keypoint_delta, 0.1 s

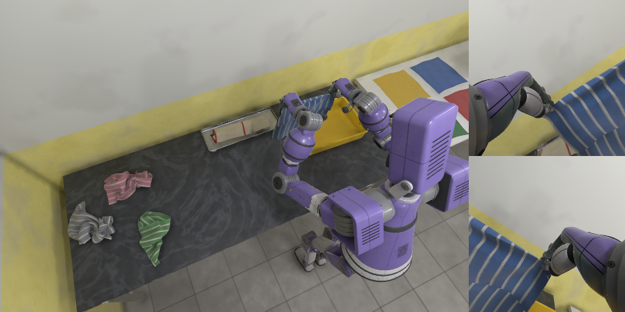R 460 906 853, -17 87 46, -30 -49 82, 0, tips 15 42 123, 22 52 126, 4 51 125, -13 47 121. L 242 905 772, -17 87 47, 30 49 -82, 0, tips 16 -42 124, 23 -54 127, 7 -51 125, -13 -47 122. Base. Camera 1308, 0 87 49, 100 0 0

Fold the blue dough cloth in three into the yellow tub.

R500500500500500500500500500t505531483i496474487m501490495r500500500 L499500500t504464480i496526487m498511494r500500500 B500469500
